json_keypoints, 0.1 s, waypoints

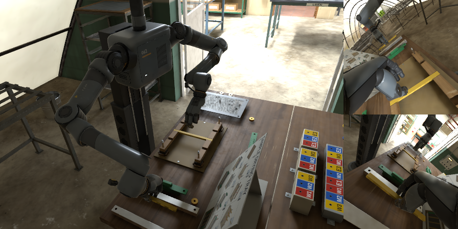R 438 -425 96, 0 0 -100, -19 98 0, 9, tips 17 32 123, 24 58 125, 6 57 124, -14 43 56. L 327 10 129, -1 0 -100, -19 98 1, 26, tips 17 -26 123, 25 -68 125, 6 -68 124, -13 -40 67. Base. Camera 920 -827 893, -54 62 -57, 78 62 -6
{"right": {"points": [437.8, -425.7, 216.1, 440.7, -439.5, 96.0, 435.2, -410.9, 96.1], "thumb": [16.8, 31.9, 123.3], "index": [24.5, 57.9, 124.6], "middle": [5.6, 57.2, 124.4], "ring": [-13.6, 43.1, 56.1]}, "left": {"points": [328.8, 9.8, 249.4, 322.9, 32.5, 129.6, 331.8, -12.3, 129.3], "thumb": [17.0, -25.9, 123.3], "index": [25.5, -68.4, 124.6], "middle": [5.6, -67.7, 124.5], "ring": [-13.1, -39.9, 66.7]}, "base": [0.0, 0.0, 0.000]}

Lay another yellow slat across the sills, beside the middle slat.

{"right": {"points": [437.1, -425.5, 237.9, 439.1, -435.3, 117.9, 435.1, -415.7, 117.9], "thumb": [17.9, 44.7, 119.5], "index": [23.5, 51.3, 121.8], "middle": [5.6, 50.7, 121.6], "ring": [-13.4, 43.2, 56.1]}, "left": {"points": [329.0, 8.7, 271.3, 322.8, 33.5, 151.9, 331.7, -11.4, 150.8], "thumb": [17.0, -24.4, 123.3], "index": [25.8, -69.2, 124.4], "middle": [5.6, -68.1, 124.3], "ring": [-13.2, -39.9, 66.8]}, "base": [0.7, 0.0, 0.000]}
